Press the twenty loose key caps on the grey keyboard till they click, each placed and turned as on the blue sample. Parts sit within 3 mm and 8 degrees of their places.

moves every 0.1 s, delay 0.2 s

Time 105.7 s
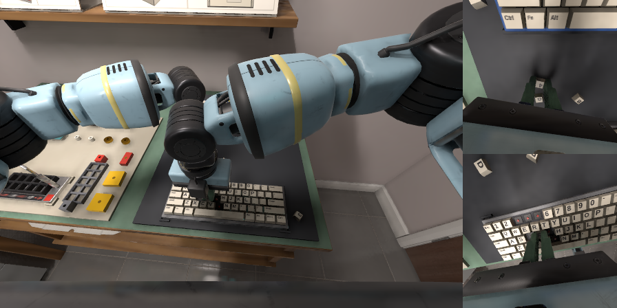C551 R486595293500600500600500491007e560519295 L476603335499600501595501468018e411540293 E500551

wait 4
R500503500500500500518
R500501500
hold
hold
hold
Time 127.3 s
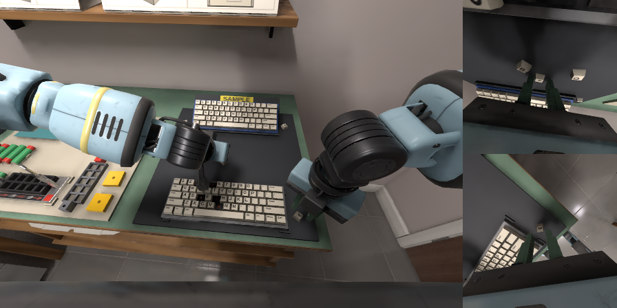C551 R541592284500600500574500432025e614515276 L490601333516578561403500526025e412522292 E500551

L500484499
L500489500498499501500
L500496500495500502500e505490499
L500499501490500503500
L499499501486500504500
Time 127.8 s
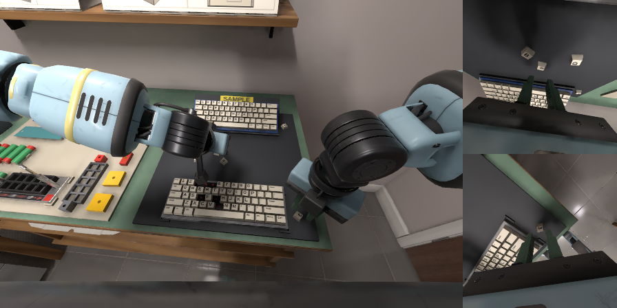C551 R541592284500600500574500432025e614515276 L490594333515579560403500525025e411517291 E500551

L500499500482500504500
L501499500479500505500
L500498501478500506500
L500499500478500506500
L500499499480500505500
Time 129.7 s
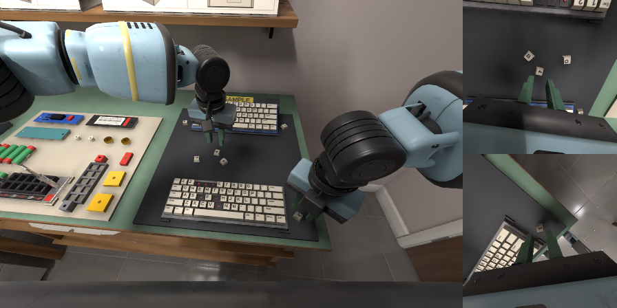C551 R541592284500600500574500432025e614515276 L490593334500600501403500526025e425519294 E500551

R500502500 L500503497
R500504500 L500504497
L501503497499500500500
hold
hold
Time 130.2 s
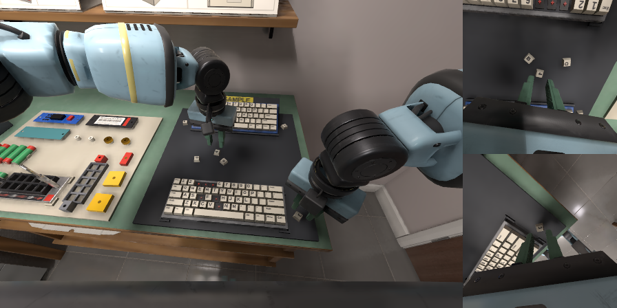C551 R541592284500600500574500432025e614515276 L490593332500600501403500526025e425519294 E500551

hold
hold
R500500500500501500500
hold
R500500500500500500500
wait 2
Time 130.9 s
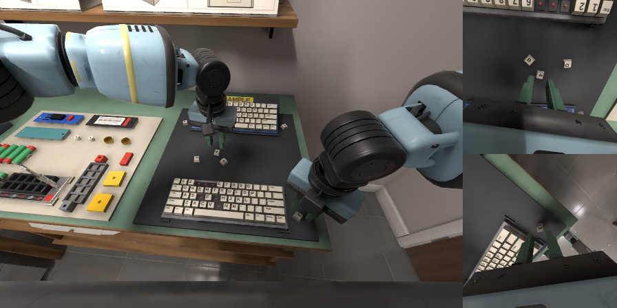C551 R541593284500600500573500432025e614515276 L490594332500600500403500526025e425519294 E500551

L500506500
L500512500
L499518500
L499519500
L500517500
L501511500
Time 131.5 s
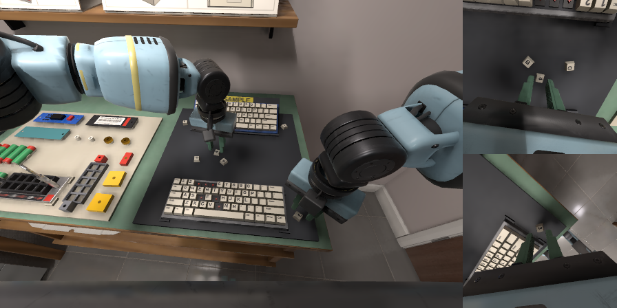C551 R541593284500600500573500432025e614515276 L490599332500600500403500526025e425521295 E500551

L500506500
hold
hold
L500500500500501500489
hold
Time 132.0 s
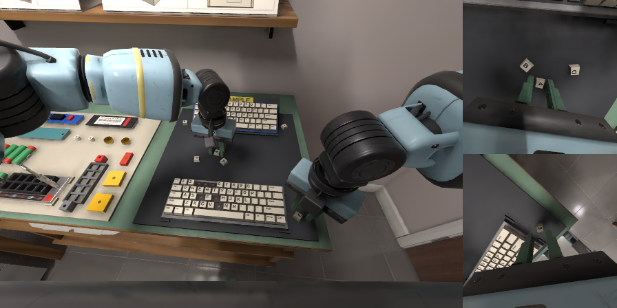C551 R541593284500600500573500432025e614515276 L490603332500600500403500526025e425525296 E500551

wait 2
L500499500500500500496
L500492499500503500500
L499484497500508500500e498489498
L498478491500518500500e494484496
L498476484500528500500
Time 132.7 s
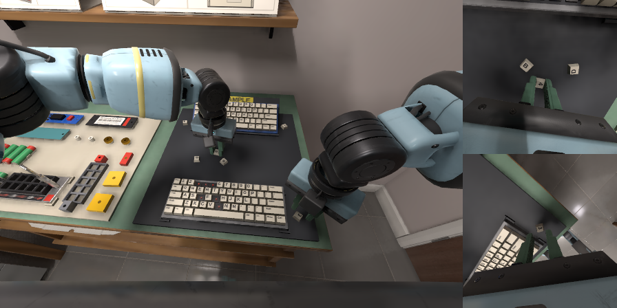C551 R541593284500600500573500432025e614515276 L490602332500600500404500528018e425524295 E500551

L496483474500538500500
R500500500 L494490466500545501500
L494498460500549501500e481495494
L494501459500549501500e484497495
L494504463499544501500e486500496
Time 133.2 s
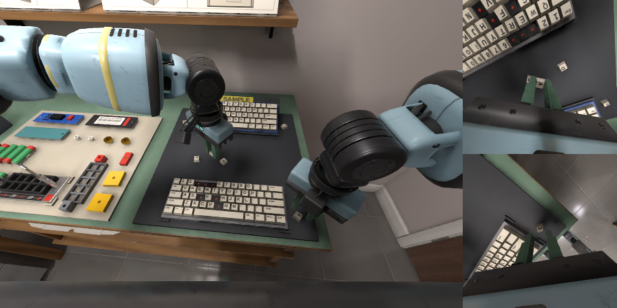C551 R541592284500600500573500432025e614515276 L488593323500600500428500570018e418518293 E500551

L494507468499537500500e489502497
L496505477500527500500
L498502486500517500500
L499501494
L500500498499502500500
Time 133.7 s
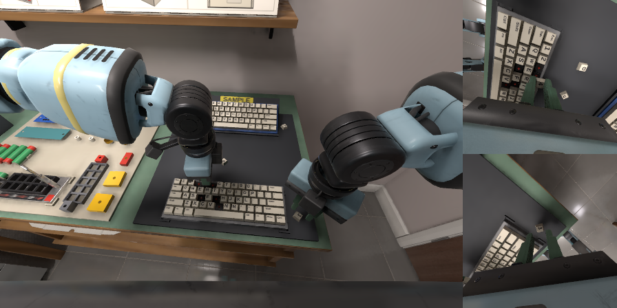C551 R541593284500600500573500432025e614516276 L485595304500600501500499600018e411518291 E500551

L500500500
hold
hold
hold
R500506500 L499502501
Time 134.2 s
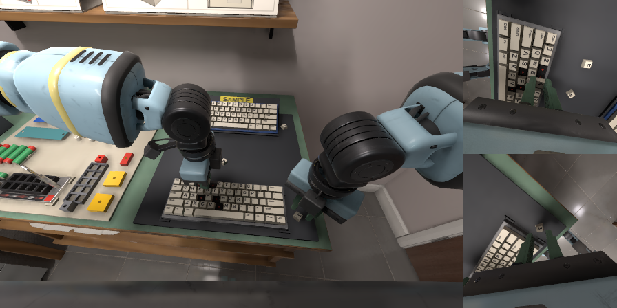C551 R541593284500600500573500432025e614516276 L485595301500600500510500599018e411519291 E500551

R501512501500499500500 L498504501
R501517501 L498505501
R500519501 L499504500
R500517500
R500512500
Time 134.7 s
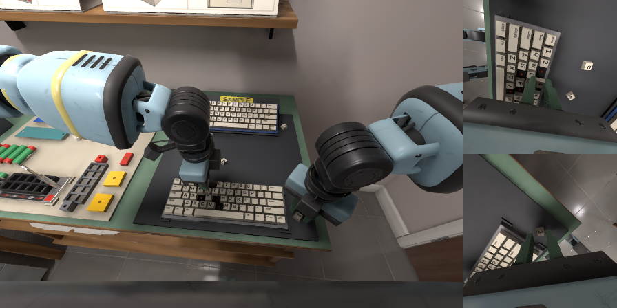C551 R541599284500600500574500433025e614518277 L484597302500600500510500600018e410519291 E500551

R500505500
hold
hold
R500501500500500500489 L499501500500501500514
L499501500500501500508
hold
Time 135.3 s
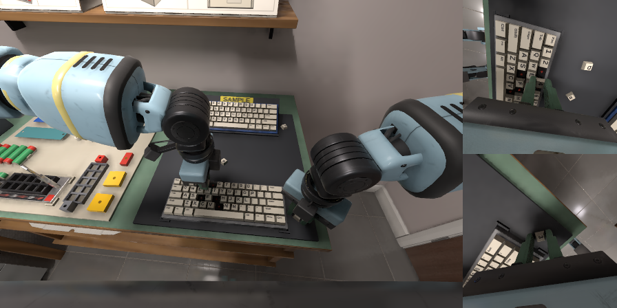C551 R541603284500600500574500433025e613521279 L484597302500600500510500600018e410520291 E500551

hold
L500499499
R501501499499500500496 L500496495498500501500
L500495490496500501500
L500497488495500500500
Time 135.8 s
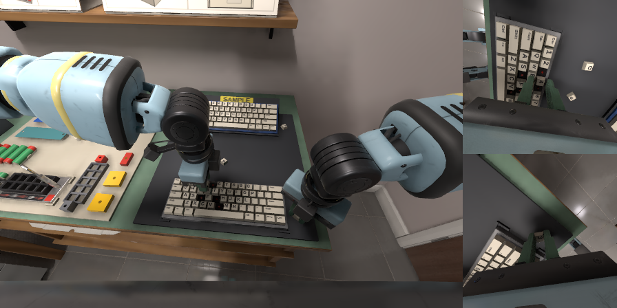C551 R541603284500600501574500433017e613521279 L484597301500600500511500599026e410520291 E500551

L500502489495500500500
L500507494
L500508498
hold
R500501500
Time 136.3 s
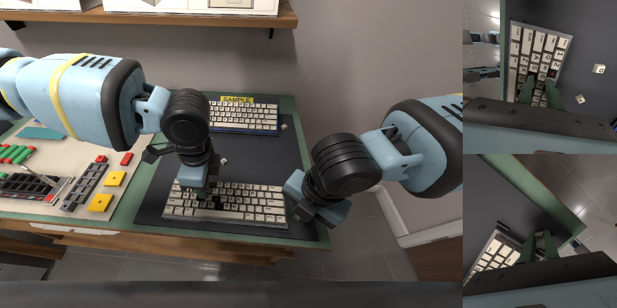C551 R541603284500600500574500433017e614522278 L484596296499600493511507599026e410521291 E500551

hold
hold
R500493500500499500500 L499498501499499500500
R499485500500497500500 L498492503500499500500
R495478502500490500500 L494490513502498500500
R489476504500482500500 L490492524503496500500e493494496
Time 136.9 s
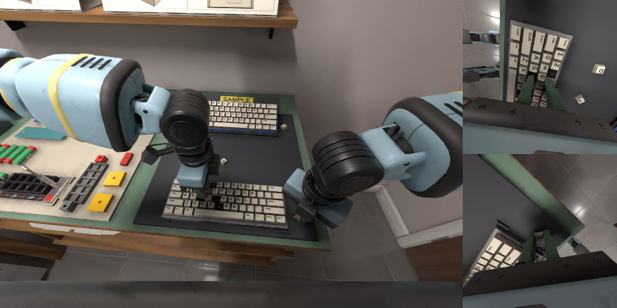C551 R541601284500600500575500433017e613521278 L483596297499600493510507599026e410520291 E500551

R478482508500471500500 L484496539504495500500e491498496
R468490511500462500500 L479498551504494500500e491503497
R459496513500456500500 L475500558503493500500e493504498
R454498515500454501500 L475500560502493500500
R452500516500454501500e454504521 L475499561501494500500
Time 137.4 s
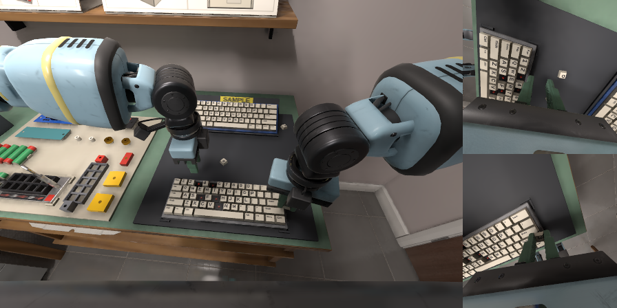C551 R530592287501600500597499477017e606516282 L476593316500600499501501600026e406520289 E500551

R452501516500454501500e454506518 L475500561501494500500
R452501515500453501500e454508515 L476504559501494500500
R452501515500453501500e456510512 L477508555501494500500
R452501516500453501500e456511509 L483513545501495500500
R452502515500454501500e456511506 L488515536501497501500
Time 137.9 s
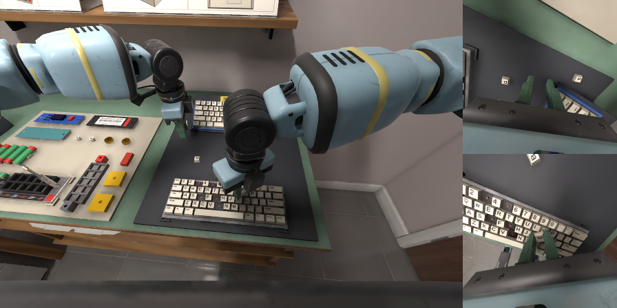C551 R504592296501600500581500559017e581519293 L463594348500600499490501599026e409525292 E500551

R457504514500458501500e458512504 L495510530
R463506512501464501500e464511502 L500504526
R474505509501474501500 L503500521501500500500
R484504505500484501500 L503502514
R493500503500493501500
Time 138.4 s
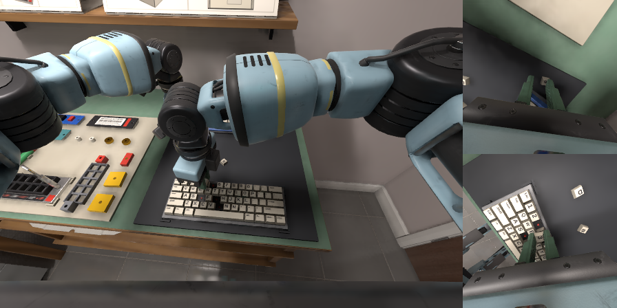C551 R481594303501600500519500598017e558525296 L458599365500600500486500599026e423532296 E500551

R498500501 L501500502
hold
hold
L501500500
hold
hold
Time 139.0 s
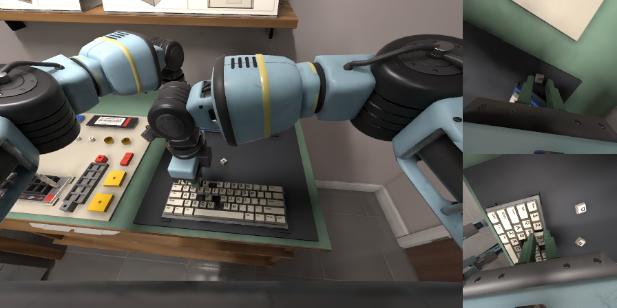C551 R478594304500600500509500600017e554526296 L459599368500600500486500599026e429535297 E500551

hold
R501502500 L500503500
R501503500500501500500 L501506500
R501503499 L501510500
R501503499 L501511500500501500500
R500502500 L500509500
L500506500
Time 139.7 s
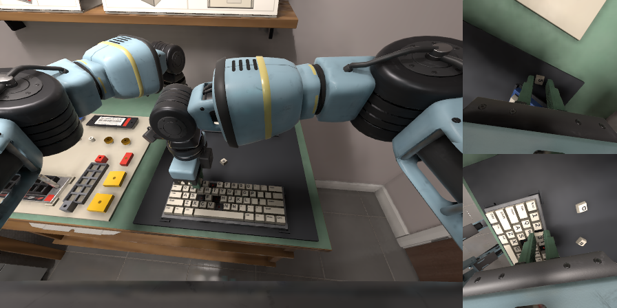C551 R479595304500600500510500599017e555527296 L459601368500600500486500599026e429536297 E500551

R500500500
hold
hold
R500500500500501500514 L500500500500500500489
R500500500500501500508
hold
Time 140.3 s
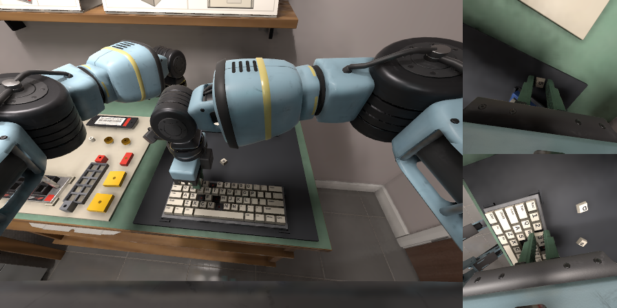C551 R479595304500600500510500599017e555527296 L459604368500600500487500599026e429537297 E500551

hold
hold
R500497496499500500500 L500500500500500500496
R499494491497499500500
R498495488495500500500
R498499487494500500500
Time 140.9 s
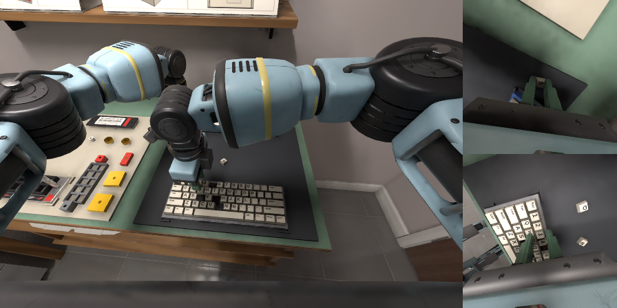C551 R479595303500600499511501599025e555527296 L459604368500600500487500599018e429537297 E500551

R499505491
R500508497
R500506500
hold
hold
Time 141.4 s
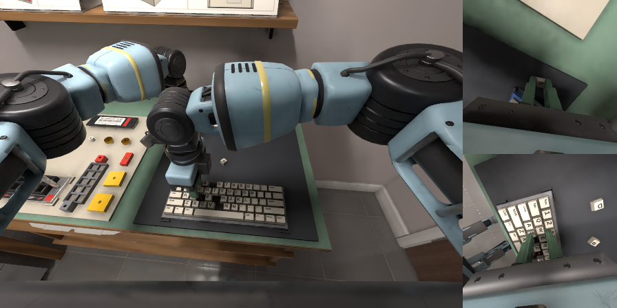C551 R478595298500600493510507599025e554529296 L459604368500600500487500599017e429537297 E500551

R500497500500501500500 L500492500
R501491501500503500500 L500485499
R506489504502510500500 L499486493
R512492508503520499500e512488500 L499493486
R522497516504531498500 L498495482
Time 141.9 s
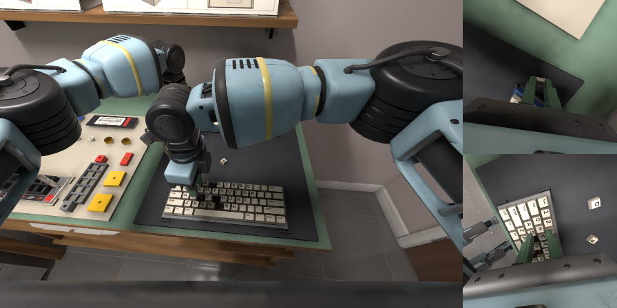C551 R479593298500600493514507599025e555528296 L459600367500600500487500599017e428536297 E500551

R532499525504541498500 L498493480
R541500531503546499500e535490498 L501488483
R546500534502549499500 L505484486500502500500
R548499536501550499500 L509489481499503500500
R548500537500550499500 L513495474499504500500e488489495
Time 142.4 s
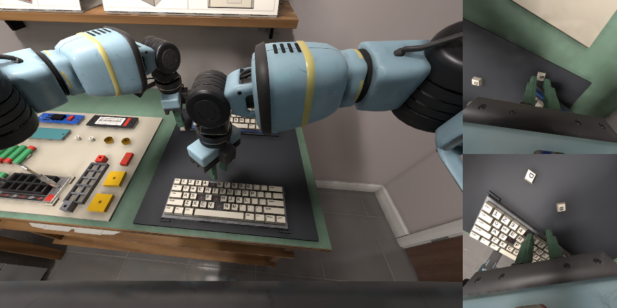C551 R495591310500600500574500568025e567523296 L459595358500600501487499599014e416530294 E500551

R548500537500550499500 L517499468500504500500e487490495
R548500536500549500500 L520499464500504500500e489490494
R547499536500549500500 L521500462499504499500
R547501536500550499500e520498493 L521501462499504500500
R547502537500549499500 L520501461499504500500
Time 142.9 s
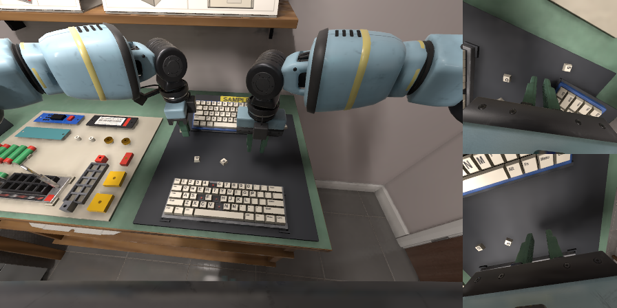C551 R521591330500600500598500482025e585521293 L467593342500600501494499600014e410525292 E500551

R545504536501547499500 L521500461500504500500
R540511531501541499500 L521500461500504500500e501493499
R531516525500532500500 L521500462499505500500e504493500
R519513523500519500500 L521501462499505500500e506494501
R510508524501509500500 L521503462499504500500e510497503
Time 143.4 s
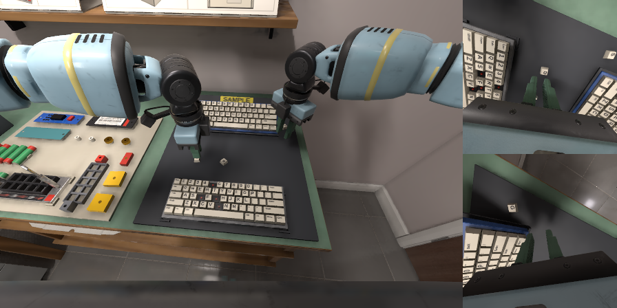C551 R542594347500600500557500418025e593524290 L477593323499600501501499600014e408522291 E500551

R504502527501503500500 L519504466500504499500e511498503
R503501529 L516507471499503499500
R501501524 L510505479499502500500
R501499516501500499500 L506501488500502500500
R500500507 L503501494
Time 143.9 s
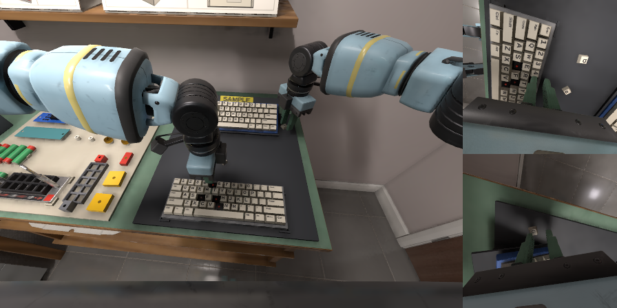C551 R549597361500600500540500408025e586529294 L488595303500600500509500600014e413520292 E500551

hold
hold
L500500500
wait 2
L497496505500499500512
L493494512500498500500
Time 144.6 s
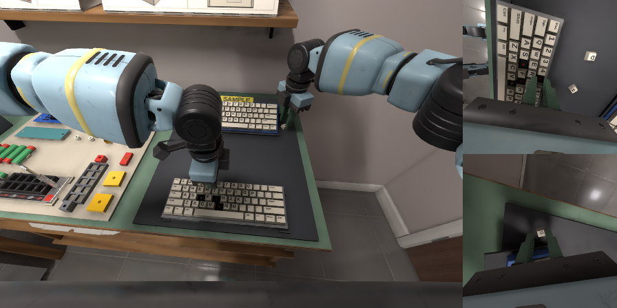C551 R549597364501600500540500408025e581531295 L489595301500600500510500599014e414520292 E500551

L487494524500497500500
L482496534500496500500e490501497
L477498542500495500500e490502497
L474500547500494500500e492504498
L473500550500494500500
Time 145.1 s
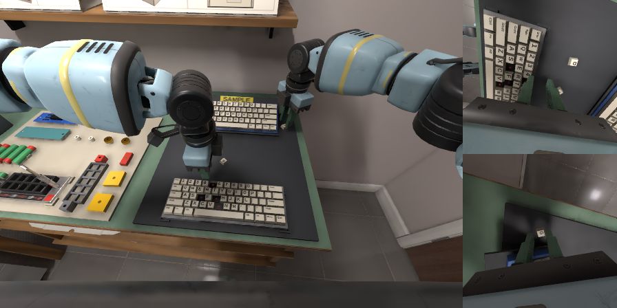C551 R549597364501600500540500408025e581531295 L485593308500600500507500600026e411520291 E500551

L473499550500494500500
L473500550500494500500
L473501550501494500500e507507504
L474504548501494500500e511507506
L476508545501494501500
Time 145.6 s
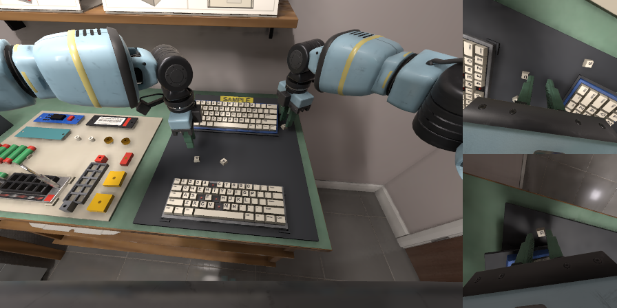C551 R549597364501600500540500408025e581531295 L470593337500600499495501600026e408524291 E500551

L481513537501496501500
L488515530501497500500
L495511527
L500504525
L502501520
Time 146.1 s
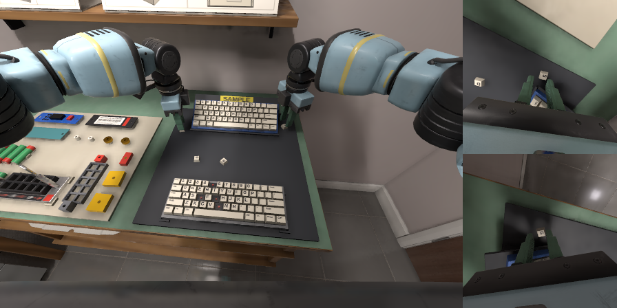C551 R549597364501600500540500408025e581531295 L459597358500600500486500599026e416530294 E500551

L502500514
L501500507
hold
hold
hold
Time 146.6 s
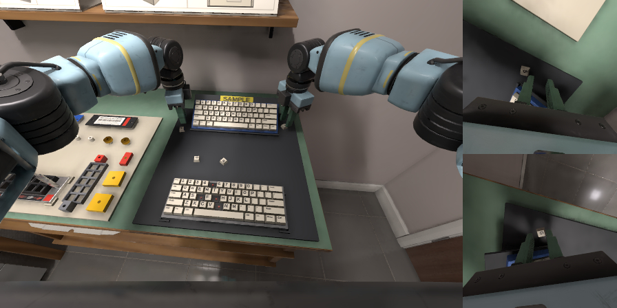C551 R549597364501600500540500408025e581531295 L459598367500600500485500599026e428535297 E500551

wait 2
L500500499
L500500493
L499500486e480490496
L498497482
L498493481
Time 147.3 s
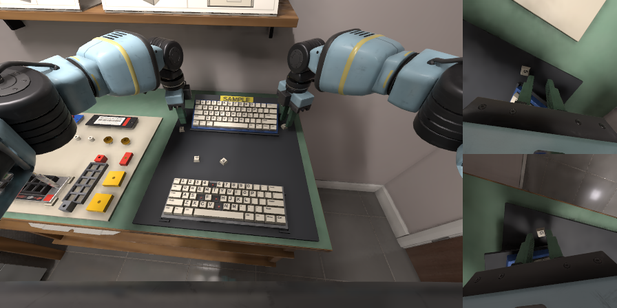C551 R549597364501600500540500408025e581531295 L459598366500600500485500599026e426534297 E500551

R500501499 L499489486
L500484493
L500489497499501500500
R500500499
L499502500500501500500
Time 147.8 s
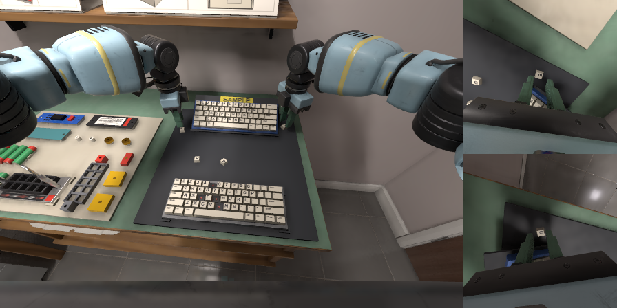C551 R549598364501600500540500408025e581531295 L458595359500600501485499599026e416529294 E500551

L499504500500501500500
hold
hold
R500500500500499500500 L500500500
hold
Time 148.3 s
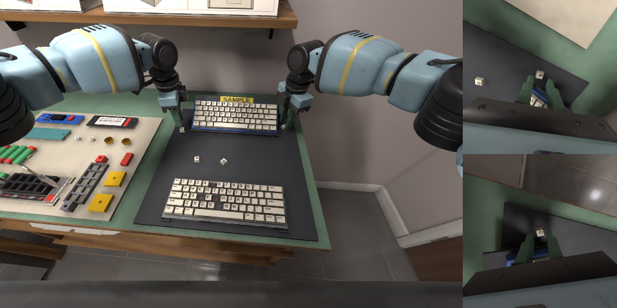C551 R549598364501600500540500408025e582531295 L458594359500600500487500599026e416529294 E500551

hold
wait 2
L500506500
L500513500500501500500
L500519500
L500520501
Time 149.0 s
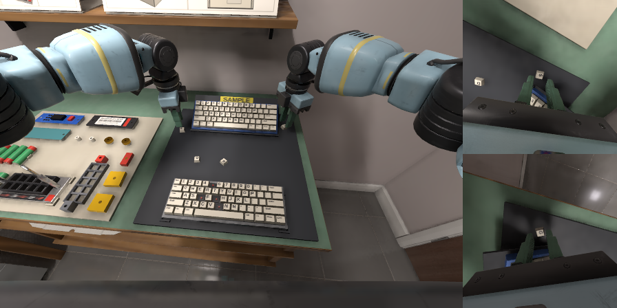C551 R549598364501600500540500409025e582531295 L458595359500600500487500599026e415530294 E500551

L500517500
L501512500
L500506500
hold
hold
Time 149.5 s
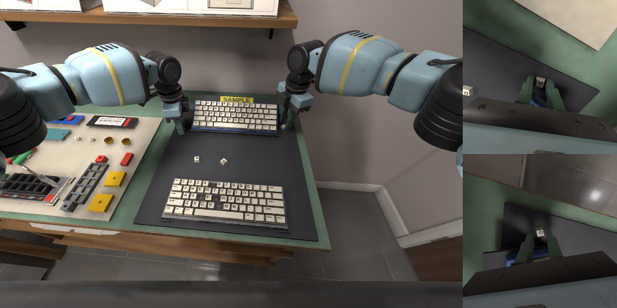C551 R549598364501600500540500409025e582531295 L458604359500600500488500599026e416535295 E500551

L500502500500500500489
hold
hold
hold
L500501501
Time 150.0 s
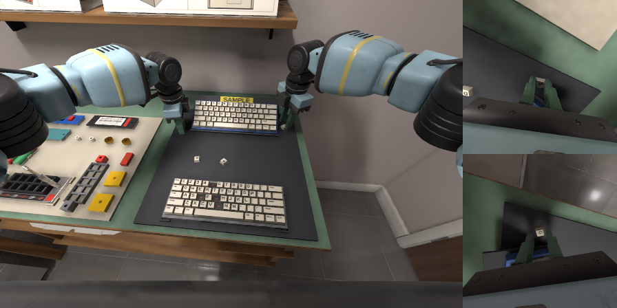C551 R549598364501600500540500409025e582531295 L458604359500600500488500599018e416535295 E500551

L500494500500500500496
L502486497501501500500
L507478487501502500500
L513475475500504500500
L521480462499505500500e485481493
L528489450499506500500e485484493
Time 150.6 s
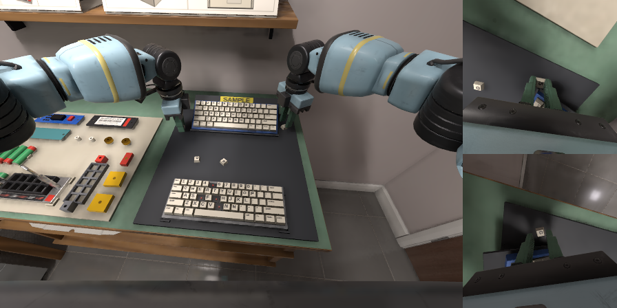C551 R549598364501600500540500409025e582531295 L460598355500600501490499600018e414532294 E500551

L532496442499506500500e489489494
L533499440499506500500e496491497
L534502439499506500500e501492499
L533503439499506500500e506493501
L530505445499506500500e510496503
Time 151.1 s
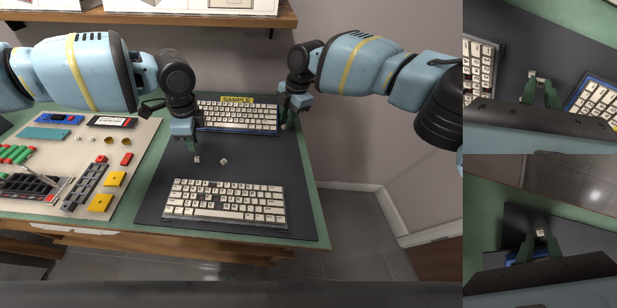C551 R549598364501600500540500409025e582531295 L475593327500600501501499600018e408524291 E500551

L526507453499505500500e515500505
L519505466499503500500e512500504
L512503479499502500500e509500503
L506501491
L502500497
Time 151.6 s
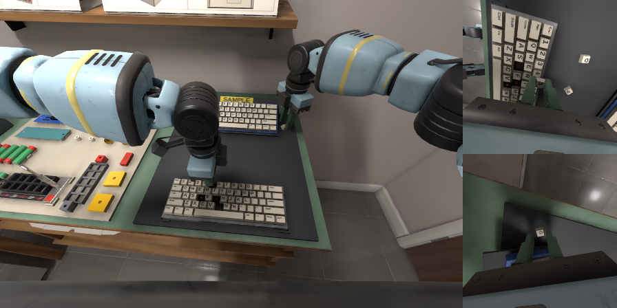C551 R549597364501600500540500409025e582531295 L488595302499600500509500600018e413522292 E500551

hold
hold
hold
R500503500 L500502500e497504500
R500507500500501501500 L500503500
R500510499 L500504500
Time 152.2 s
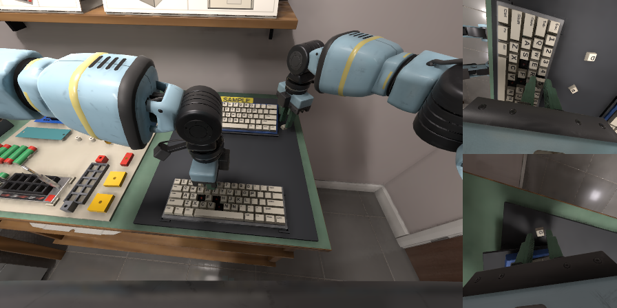C551 R549598364501600500540500409025e582531295 L489596301499600500510500600018e414522293 E500551

R500508500 L501502500
R500510499 L500503499500501499500
R500507500
L500501500500500500500
hold
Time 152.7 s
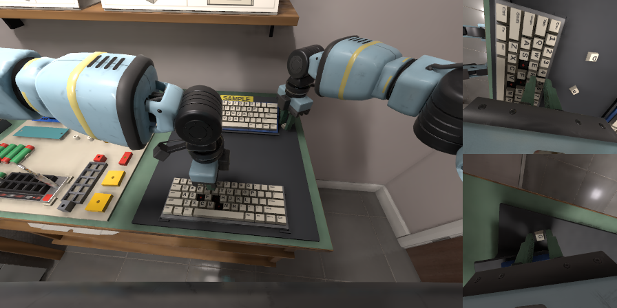C551 R549601363500600500540500408025e582533295 L489595301500600500510500599018e414522292 E500551

hold
R499501500500500500489 L500501500500500500515
L500501500500500500508
hold
hold
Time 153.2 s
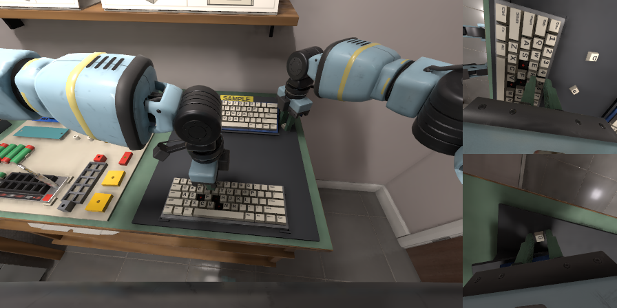C551 R549601363500600500539501408024e582533295 L489595301500600500510500599023e414522292 E500551

L499499498499500500500
R500501500499500500496 L499496495498500500500
L499495491496500500500
R500501500500500500500 L499497488495500501500
L499502489495500501500
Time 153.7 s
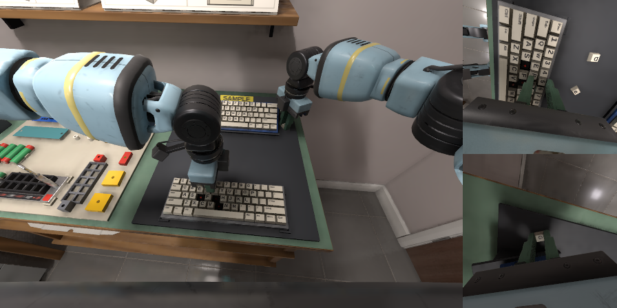C551 R549601363500600500540500408017e582533295 L489595299500600499510501599026e413522292 E500551

L500507495
L500508499
hold
L500505500
hold
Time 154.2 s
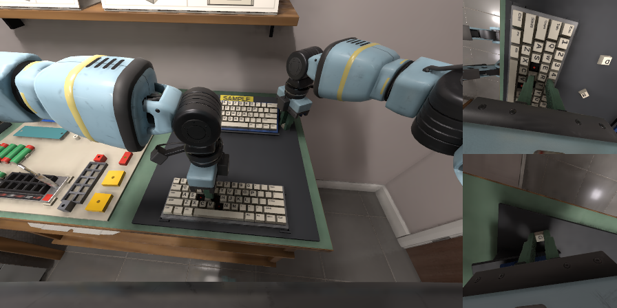C551 R549601363500600500539500408017e582533295 L488595296499600493510507599025e413523293 E500551

hold
R500493500 L500498501500502500500
R500486498 L499492502500505500500
R500486493 L498490505502512499500
R499493485 L495492510503519499500
R498497477 L492496516504525499500e492498497
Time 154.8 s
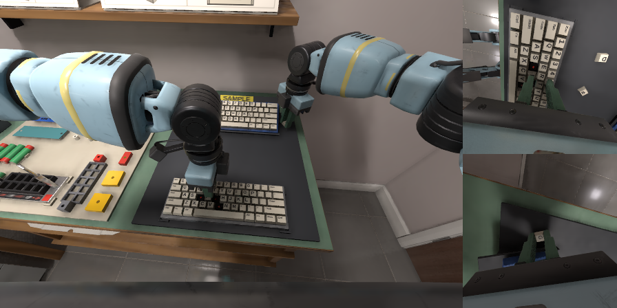C551 R549597362500600500539500408017e583531294 L488593296499600494516506599026e413522292 E500551

R498498472 L490499521504529499500e492500497
R498494475499497500500e519488492 L489500524503532499500e490503497
R497488481499493500500e511487494 L488500526502532500500e492506498
R491485484499484500500 L488500526501532500500e492505498
R486488482499473500500 L488500525500533500500e496504499
